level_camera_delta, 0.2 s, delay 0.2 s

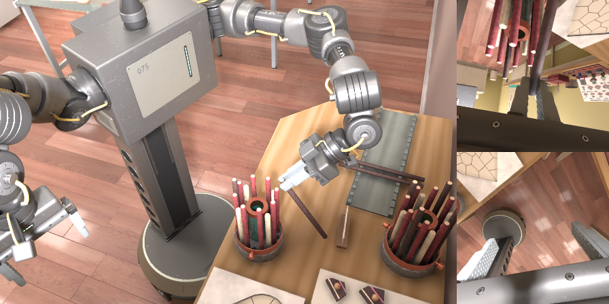R -358 565 322, 0 100 0, -70 0 -71, 110. L 62 706 556, -76 63 -13, 7 -11 -99, 13. Base. Camera 1813, -7 73 68, 100 10 0

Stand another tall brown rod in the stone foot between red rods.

R500500500 L444478448502488533487 B500500500
